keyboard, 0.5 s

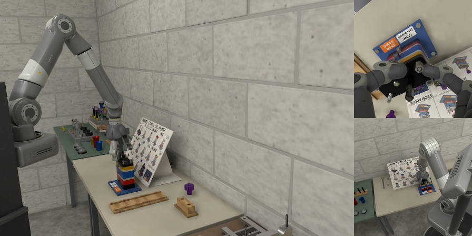R -306 502 1473, 0 100 0, 11 0 99, 22, tips 0 -22 158, 30 122 159, 0 24 162, -30 125 157. Base. Camera 645, -1 21 98, 100 3 0

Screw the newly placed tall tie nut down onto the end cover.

> a7 w27 x6 middle 0 -1 0 B 0 0 -0.1
